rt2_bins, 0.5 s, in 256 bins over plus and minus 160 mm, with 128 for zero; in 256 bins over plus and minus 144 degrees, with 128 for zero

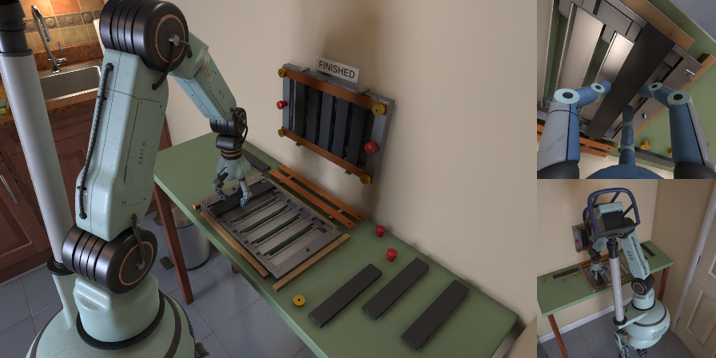R 342 166 39, 1 0 -100, -1 100 0, 40, tips 0 -33 147, 21 14 145, -20 14 146. Base. Camera -67 -503 677, 50 63 -59, 78 -63 -2

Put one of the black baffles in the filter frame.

0 133 129 124 127 128 128 211 128 128 128 128 128 128 128 128 128 128 128 128
